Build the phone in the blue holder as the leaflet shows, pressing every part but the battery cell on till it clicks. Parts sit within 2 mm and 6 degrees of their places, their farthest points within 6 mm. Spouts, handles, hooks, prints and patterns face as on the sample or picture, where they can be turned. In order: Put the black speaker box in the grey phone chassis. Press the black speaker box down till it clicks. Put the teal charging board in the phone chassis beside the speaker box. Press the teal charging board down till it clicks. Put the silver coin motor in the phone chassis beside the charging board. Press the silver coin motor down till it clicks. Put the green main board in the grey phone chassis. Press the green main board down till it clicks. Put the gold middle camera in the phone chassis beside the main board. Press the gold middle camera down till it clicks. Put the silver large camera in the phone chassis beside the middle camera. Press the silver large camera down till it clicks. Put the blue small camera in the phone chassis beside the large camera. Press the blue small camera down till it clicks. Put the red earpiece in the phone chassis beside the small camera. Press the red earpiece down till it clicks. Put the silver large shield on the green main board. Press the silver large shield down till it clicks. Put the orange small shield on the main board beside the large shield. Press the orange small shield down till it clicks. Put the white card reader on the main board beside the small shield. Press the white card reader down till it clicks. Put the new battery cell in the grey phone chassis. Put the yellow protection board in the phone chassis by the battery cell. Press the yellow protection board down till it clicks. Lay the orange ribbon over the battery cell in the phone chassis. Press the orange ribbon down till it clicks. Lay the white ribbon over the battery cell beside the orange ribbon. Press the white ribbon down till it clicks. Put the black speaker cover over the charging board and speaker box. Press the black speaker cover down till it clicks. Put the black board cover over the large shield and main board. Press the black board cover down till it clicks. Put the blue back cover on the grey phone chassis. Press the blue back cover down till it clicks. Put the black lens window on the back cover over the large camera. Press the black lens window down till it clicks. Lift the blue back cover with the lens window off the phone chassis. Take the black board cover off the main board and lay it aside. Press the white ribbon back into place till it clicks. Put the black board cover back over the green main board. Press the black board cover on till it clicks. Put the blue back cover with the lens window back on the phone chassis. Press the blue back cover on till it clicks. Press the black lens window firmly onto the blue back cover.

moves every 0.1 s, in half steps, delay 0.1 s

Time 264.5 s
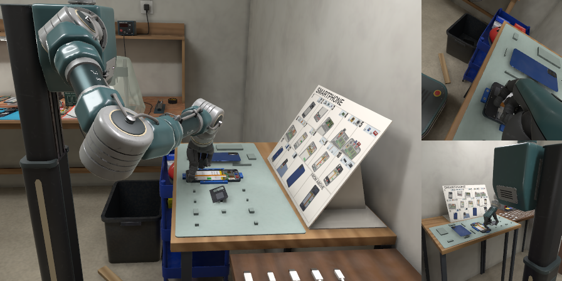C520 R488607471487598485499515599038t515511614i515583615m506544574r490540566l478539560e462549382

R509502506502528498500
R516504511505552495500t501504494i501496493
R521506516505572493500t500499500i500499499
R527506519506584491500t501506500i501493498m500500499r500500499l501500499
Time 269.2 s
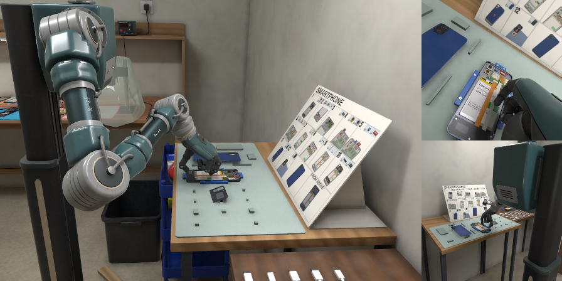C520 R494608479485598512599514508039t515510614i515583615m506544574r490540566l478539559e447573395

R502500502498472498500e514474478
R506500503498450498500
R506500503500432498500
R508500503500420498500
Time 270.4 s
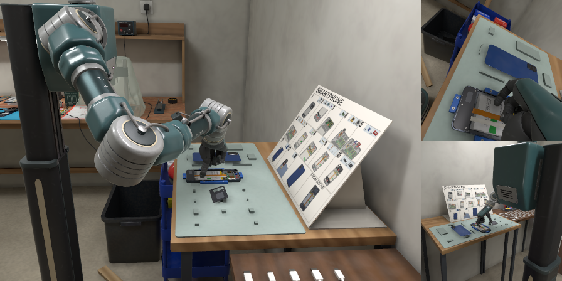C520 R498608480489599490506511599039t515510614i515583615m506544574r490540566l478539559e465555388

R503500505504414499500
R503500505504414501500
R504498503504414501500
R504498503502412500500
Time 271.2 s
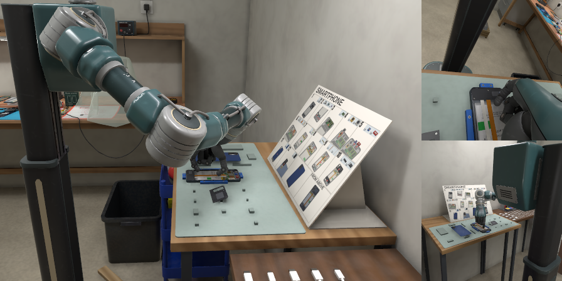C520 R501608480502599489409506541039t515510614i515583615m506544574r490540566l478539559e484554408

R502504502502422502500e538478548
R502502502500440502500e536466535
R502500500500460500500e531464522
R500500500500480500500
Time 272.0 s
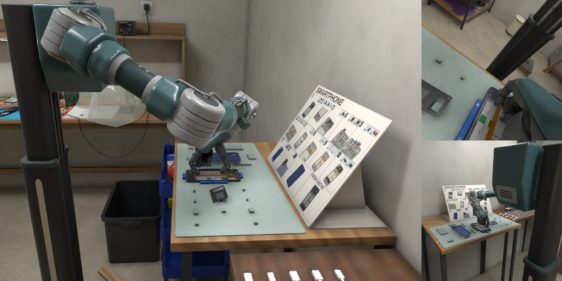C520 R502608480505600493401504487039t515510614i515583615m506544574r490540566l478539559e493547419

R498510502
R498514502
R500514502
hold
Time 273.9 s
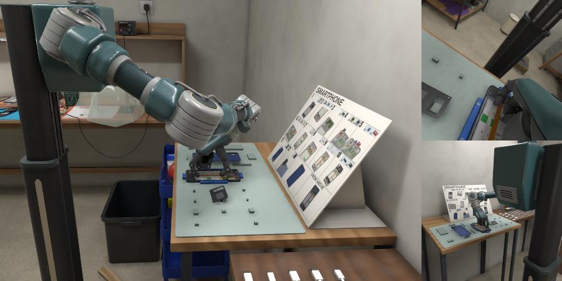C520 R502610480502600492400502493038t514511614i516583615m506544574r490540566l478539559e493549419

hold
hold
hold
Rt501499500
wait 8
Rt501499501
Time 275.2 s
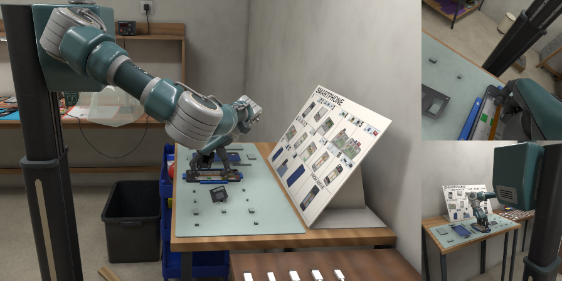C520 R502610481501600492400501495039t515510614i515583615m506544574r490540566l478539559e492549419

hold
Ri500501501
hold
hold
R498514500500506498500
R498514500500512498500
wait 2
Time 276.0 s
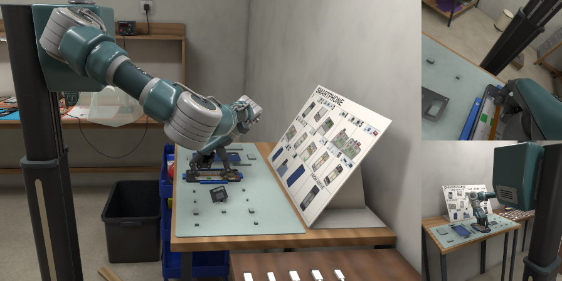C520 R502610481502600492400502499039t514511614i516584615m506544574r490540566l478539559e492549418

Ri498501501
hold
Rt503499501
R498514502498506498500
R498514502498510500500i498501501
R498514502500510500500t504499501i498501501
hold
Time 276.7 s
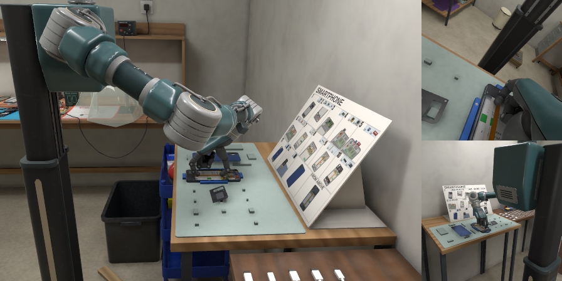C520 R502610481502600492400502502039t514511614i515584615m506544574r490540566l478539559e492549418

R498512498500504498500t504498501i499500501
Rt504498501
hold
hold
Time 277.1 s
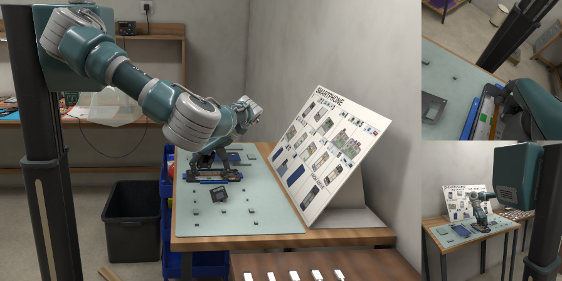C520 R502611481502600493400502504039t515510614i514584615m506544574r490540566l478539559e491549417

R498506500498498500500t504498501
R496500499498492498500
R498494500498488498500
R498490498498484500500
R498488500500486500500t499500500i501499499
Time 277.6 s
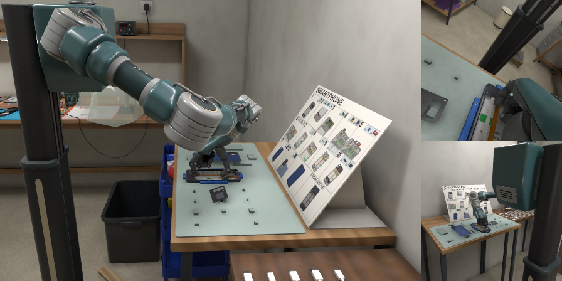C520 R502610481503600492400503499040t518509615i514584616m506544574r490540566l478539559e492549418

R496490501500488500500t497501499
hold
R498496502
Rt499501500
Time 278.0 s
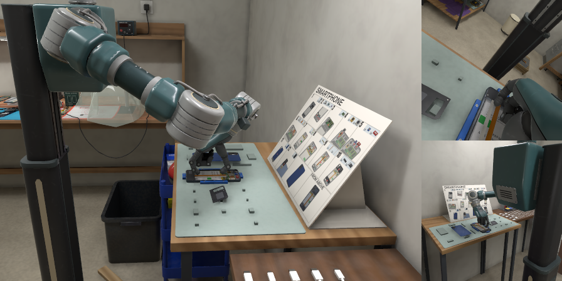C520 R502608480503600492400503491039t516510614i515583615m506544574r490540566l478539559e493548419

hold
hold
R496504501500486500500e507490507
R494506501502470502500e514480513
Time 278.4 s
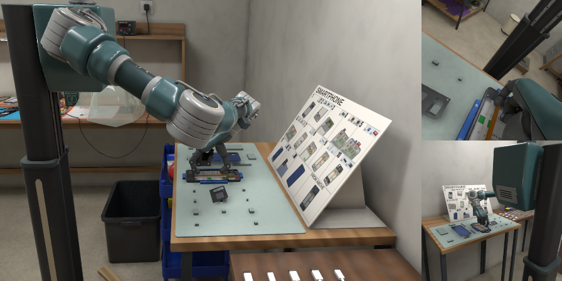C520 R502608480503600492400503491038t515510614i515583615m506544574r490540566l478539559e493548419

R494506501502462502500e519472518
R494506499502462502500e519472518
R492504499502468502500e516474513
R494504501500478502500e512482512
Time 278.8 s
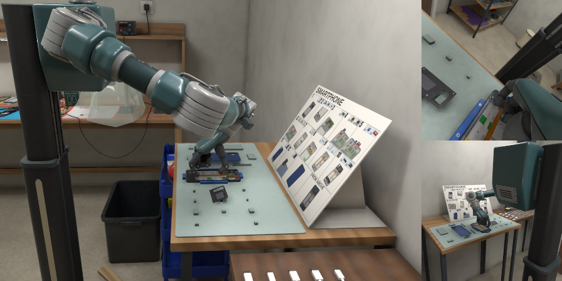C520 R502609480503600494405501469038t515510614i515583615m506544574r490540566l478539559e496543422

R496500501500488500500
R498500502500496500500
hold
hold
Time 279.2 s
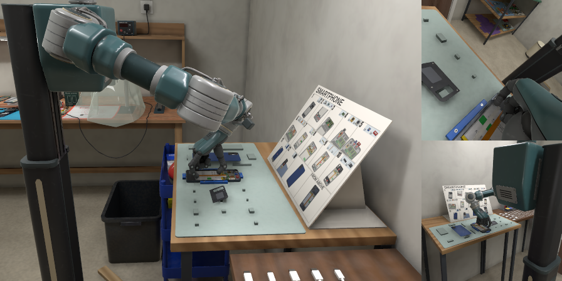C520 R501610480503600495409501459038t515510614i515583615m506544574r490540566l478539559e498541423

hold
R498502502
R498504500
R498506500
hold
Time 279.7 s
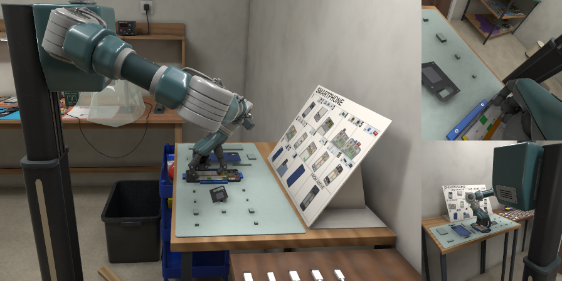C520 R501610480503600495409501459038t515510614i515583615m506544574r490540566l478539559e498541423

R498502502
hold
R498502502
hold
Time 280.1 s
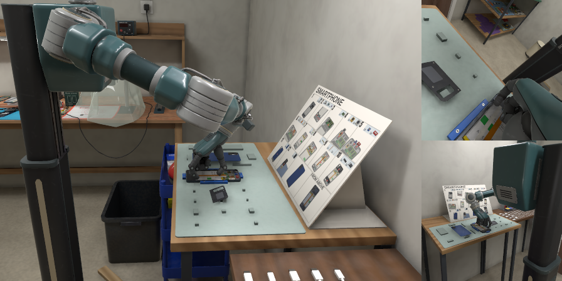C520 R501611480503600495409501459038t515511614i515583615m506544574r490540566l478539559e497541423

hold
R498502502500506502500t500499500
R500502502500512502500
R500502502498516500500
R500502502498516500500
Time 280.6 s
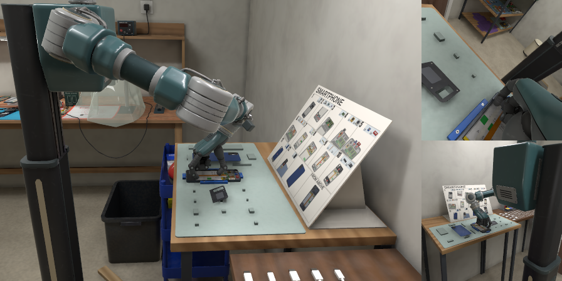C520 R501611480502600495407500462038t515511613i515583615m506544574r490540566l478539559e497542423

Rt501499501
hold
R498502502500502500500t502499501
hold
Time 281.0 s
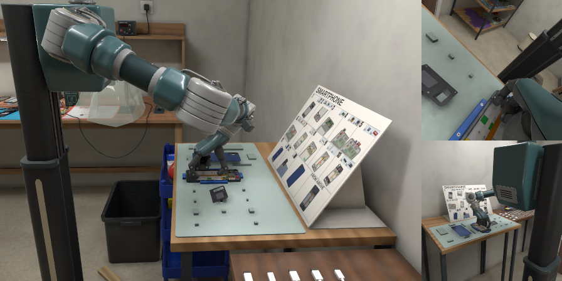C520 R501611480503600494405501469038t514511614i515583615m506544574r490540566l478539559e497542422

hold
R498502502500504500500t503499501i499500500
R499502504500506500500
R499502504500506500500
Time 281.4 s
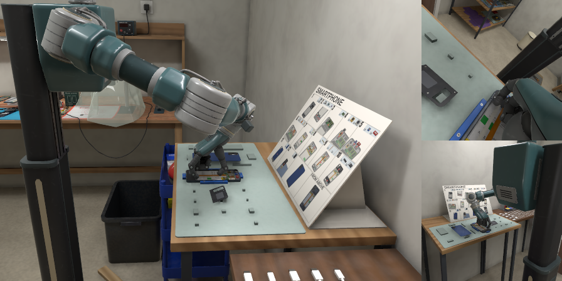C520 R501611480503600495405501470038t514511614i515583615m506544574r490540566l478539559e497542422

hold
Rt503498501
hold
hold
R497502504500504502500
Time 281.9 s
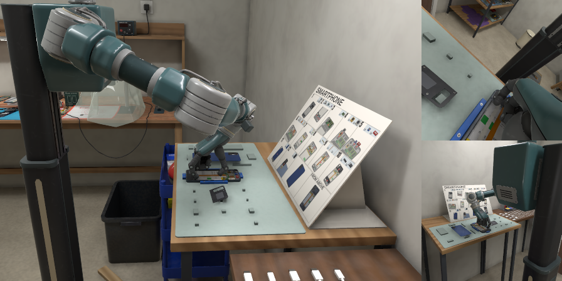C520 R501610480503600495404501472039t515511614i515584615m506544574r490540566l478539559e497542422

R497502504500506502500
hold
R497504504500504500500
Ri498499499
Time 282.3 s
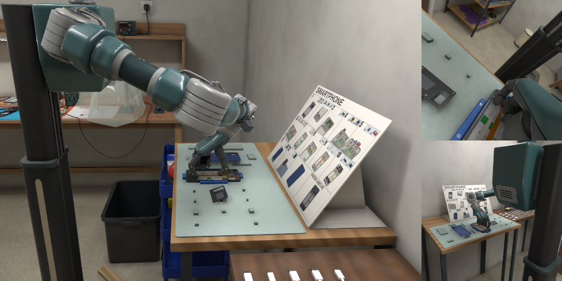C520 R501610480503600495404501473039t515510614i515584615m506544574r490540566l478539559e496542421

hold
Rt502499500
R498502502500494502500
R498502500500484502500i500500501
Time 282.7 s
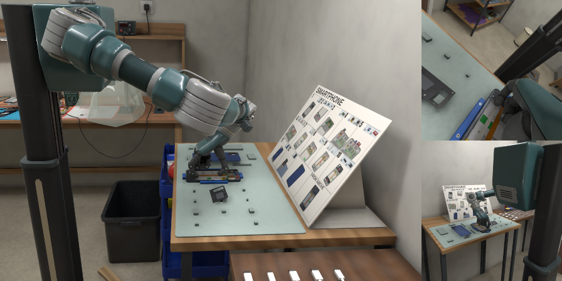C520 R501611480503600495403501474039t516510614i514583614m506544574r490540566l478539559e496542421

R496500499500480502500
R496496499498486500500i501500500
R498490502498500500500t499499500i501500500
R500486502500514500500t498500500
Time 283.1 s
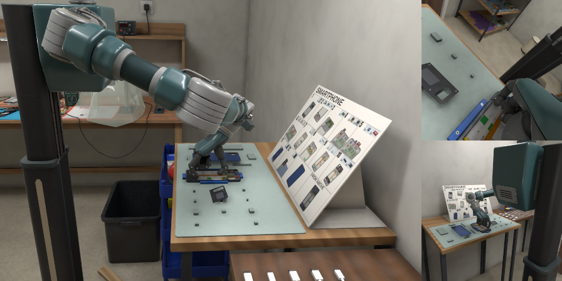C520 R501610480503600494407501464039t517509614i515583615m506544574r490540566l478539559e497542423

R500488502500518500500t498501500
hold
hold
R498498502
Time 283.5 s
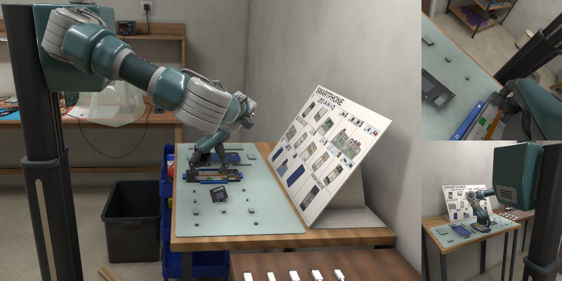C520 R501608480502600494404501472039t515510614i515583615m506544574r490540566l478539559e497541421

R498498502
R504498503
R539498507498506491500e511486516
R579496514495512483500e519478532
R602496519492514478500e520478544
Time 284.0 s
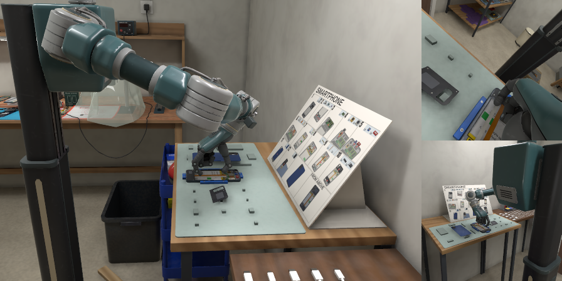C520 R507608481506600493403504475039t515510614i515583615m506544574r490540566l478539559e497541422

R596496518491514480500e518484548
R561496511494508487500
R522496504
R500498500
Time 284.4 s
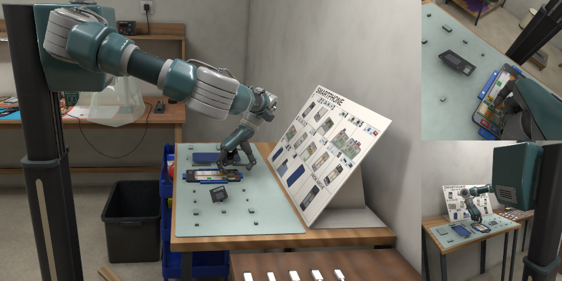C520 R523607483515598488403513482039t515510614i515583615m506544574r490540566l478539559e501537431

R498498500500500498500
hold
R498502502
R498508500
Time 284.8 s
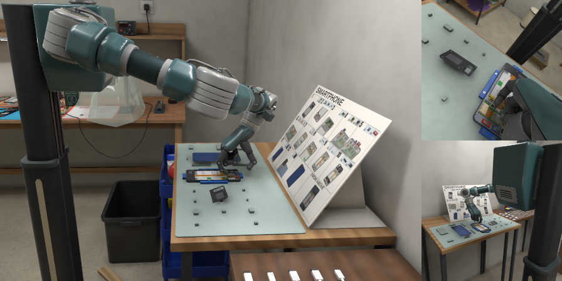C520 R523607483516598488403514482039t515510614i515583615m506544574r490540566l478539559e501537430

R496510499
R498508502
hold
R498500502
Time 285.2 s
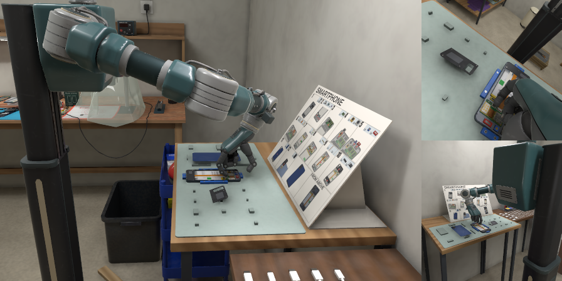C520 R523609483516598488403514482039t515510614i515583615m506544574r490540566l478539559e501538430

R498500502500502498500
hold
hold
hold
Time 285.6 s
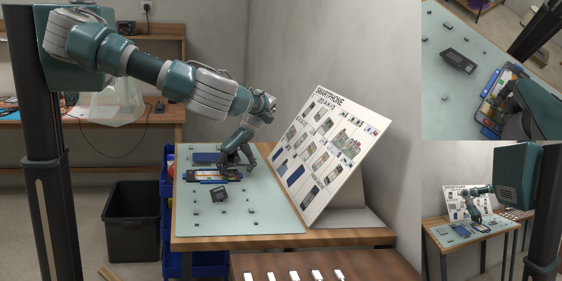C520 R523609483517598488403514482039t515510614i515583615m506544574r490540566l478539559e501538430

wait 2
R498504502
R498508502
R498510502i499501500
R498510502500498498500
hold
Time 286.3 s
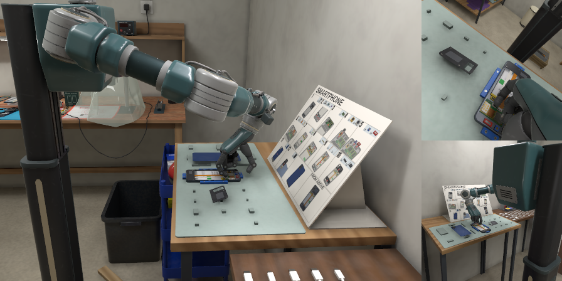C520 R523610483516598488403514482038t515510614i515583614m506544574r490540566l478539559e500538431

hold
Ri499502502
R500508502
Ri499503502
R500504502
R500498502500502498500i499503503
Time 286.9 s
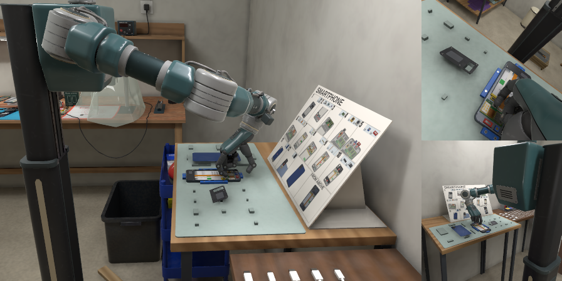C520 R523610483516598488403514481038t515510614i515582614m506544574r490540566l478539559e500538431

R500490502
R498482502i499503502
R496482501
Ri501499499
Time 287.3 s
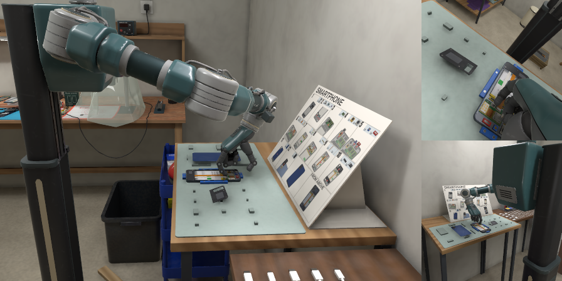C520 R523607483517598488403514482040t515510614i514585617m506544574r490540566l478539559e501537430

R498496502i501498498
hold
Ri500499499
R496498499t500502496i500497496
R490500486499500504500t501505493i501495493
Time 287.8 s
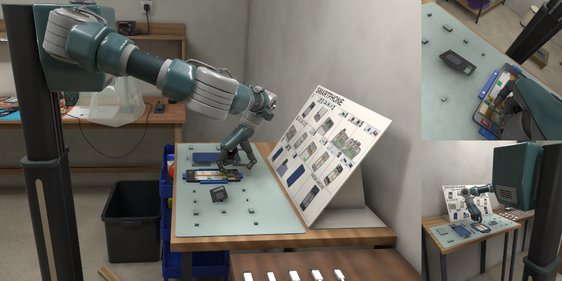C520 R523607483517598489403515482039t515510614i515583615m506544574r490540566l478539559e501537430

R484502467501502506500i501495494
R471502436504502511500t500502500i500498500
R460500409506502513500t500510498i501491497m500500498r500500498l501500499e473496414
R454502396505504515500t500504499i500497499m500500499r500500499l501500500e465492404
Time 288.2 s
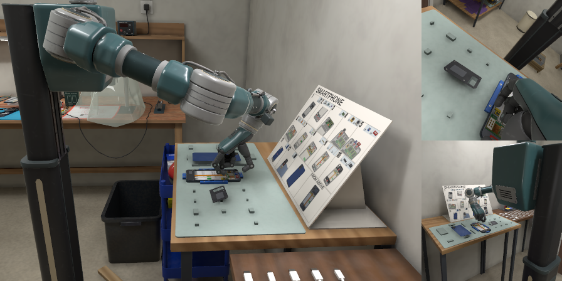C520 R519607474512599490402510483031t516515609i516578610m506544574r490540566l478539559e499537423

R455504400505504517500t501510496i502491496m500500497r500500498l500501498
R465514424503502515500t500496499i499505500m500500501r500500501l500500501
R476520451502502509500
R488516479
